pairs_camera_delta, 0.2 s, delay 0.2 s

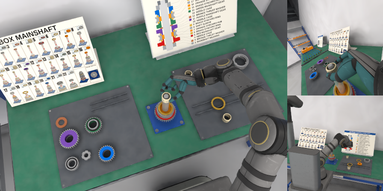R 82 2 875, -59 80 11, -75 -59 31, 17, tips 13 18 104, 13 58 105, 5 37 53. Base. Camera 983, -5 -42 -91

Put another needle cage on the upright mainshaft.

position x=+4 y=+30 z=+67 rotation rx=+0.1 ry=+0.1 rz=-0.1 grip=-15 thumb thumb_x=+1 thumb_y=+9 thumb_z=-2 index index_x=+1 index_y=-9 index_z=-2 middle middle_x=+0 middle_y=+0 middle_z=+0
